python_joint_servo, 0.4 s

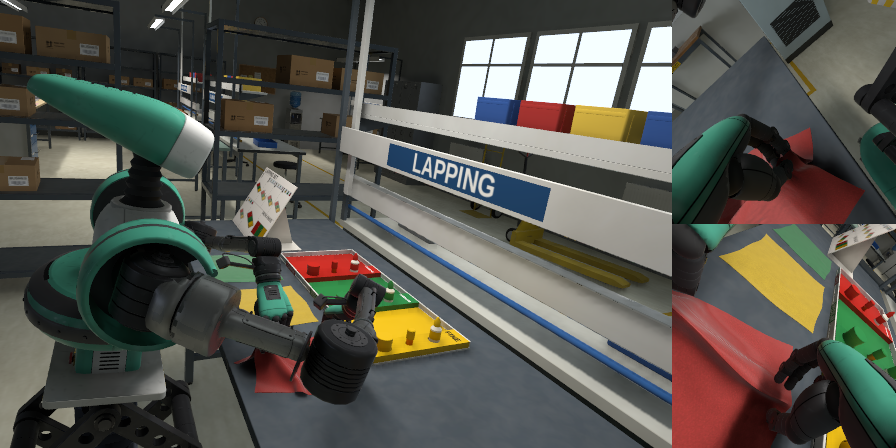R joints 79 34 -84 93 98 -56 -39, 468 10 891, 0 0 -100, 0 100 0, 29, tips 15 24 124, 23 69 125, 6 69 125, -10 40 66, -21 39 59. L joints 50 47 -58 134 75 -71 -16, 296 14 921, 0 0 -100, 1 100 0, 0, tips 18 -53 119, 24 -65 125, 5 -59 123, -10 -43 56, -22 -41 51. Torso joints 263. Base. Camera -1 -888 1491, 43 86 -27, 90 -41 11
right.servo_j([1.385, 0.593, -1.474, 1.623, 1.717, -0.979, -0.674])
right.gripper.move(0.029)
right.move_thumb(0.015, 0.024, 0.124)
right.move_index(0.023, 0.069, 0.125)
right.move_middle(0.006, 0.069, 0.125)
right.move_ring(-0.010, 0.040, 0.066)
right.move_little(-0.021, 0.039, 0.059)
left.servo_j([0.875, 0.822, -1.020, 2.336, 1.311, -1.233, -0.286])
left.gripper.move(0.000)
left.move_thumb(0.018, -0.053, 0.119)
left.move_index(0.024, -0.065, 0.125)
left.move_middle(0.005, -0.059, 0.123)
left.move_ring(-0.010, -0.043, 0.056)
left.move_little(-0.022, -0.041, 0.051)
torso.move(0.263)
base.move(0.000, 0.000, 0.000)

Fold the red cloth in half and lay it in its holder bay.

right.servo_j([1.368, 0.588, -1.478, 1.609, 1.708, -0.966, -0.687])
right.gripper.move(0.030)
right.move_thumb(0.015, 0.025, 0.125)
right.move_middle(0.007, 0.069, 0.125)
left.move_thumb(0.019, -0.068, 0.111)
left.move_index(0.021, -0.048, 0.119)
left.move_middle(0.006, -0.051, 0.119)
left.move_ring(-0.011, -0.043, 0.056)
left.move_little(-0.021, -0.041, 0.051)
